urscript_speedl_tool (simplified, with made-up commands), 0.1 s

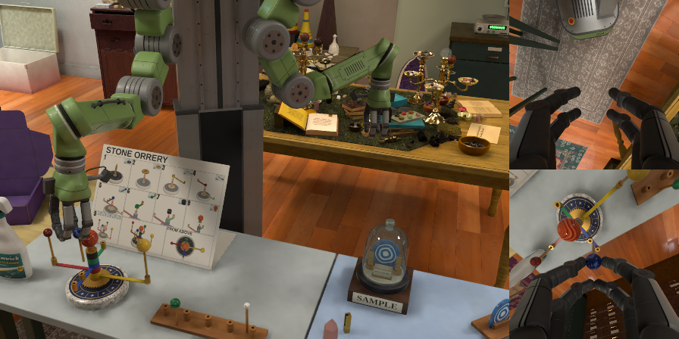R -395 633 919, -13 99 -11, 65 0 -76, 20, tips 19 -18 146, 18 17 146, -18 6 143, -18 -7 144. L 383 652 1515, 0 100 0, -2 0 100, 40, tips 18 28 147, 18 -28 147, -18 -28 147, -18 28 146. Base. Camera 847, 0 46 89, 100 0 0

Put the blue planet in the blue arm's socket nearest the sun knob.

right: speedl(in_tool([-0.002, -0.009, 0.003, -0.02, -0.03, 0.05]), a=5)
right: rq_move(246)
right: set_thumb([0.000, 0.000, 0.000])
right: set_index([0.000, 0.000, 0.000])
right: set_middle([0.000, 0.000, 0.000])
right: set_ring([0.000, 0.000, 0.000])
left: speedl(in_tool([0.000, 0.000, 0.000, 0.00, 0.00, 0.00]), a=5)
left: rq_move(174)
left: set_thumb([0.000, 0.000, 0.000])
left: set_index([0.000, 0.000, 0.000])
left: set_middle([0.000, 0.000, 0.000])
left: set_ring([0.000, 0.000, 0.000])
set_base([0.000, 0.000, 0.00])
